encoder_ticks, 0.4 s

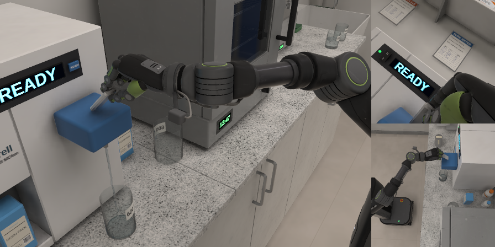R joints 135 -7 74 60 62 51 -98, 595 228 422, 69 22 -69, 69 10 72, 1, tips 16 38 113, 20 60 112, 6 51 61, -12 47 55, -25 45 51. Torso joints 781. Camera 117 624 747, 50 -67 -56, -81 -59 -1
3580,1967,2895,2733,2752,2632,928,1,16,38,113,20,60,112,6,51,61,-12,47,55,-25,45,51,781

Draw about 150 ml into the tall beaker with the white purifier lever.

3579,1965,2894,2732,2748,2631,930,0,18,50,109,21,53,110,6,51,61,-12,47,55,-25,45,51,781
